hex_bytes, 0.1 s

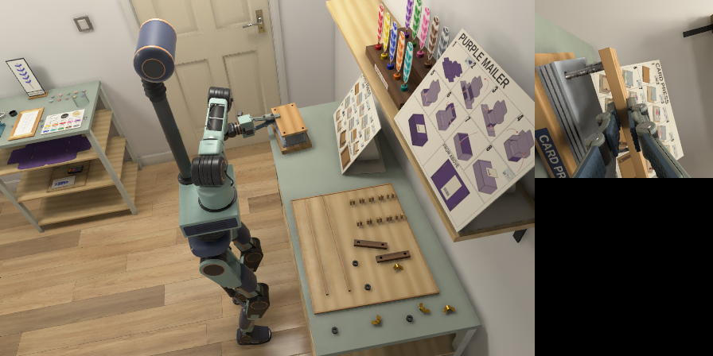R -113 1297 1580, 97 -2 23, -2 -100 0, 11. Base. Camera 1399, -9 73 67, 99 12 0

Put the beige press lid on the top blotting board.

7FB7E87FE800800800FFF800800800
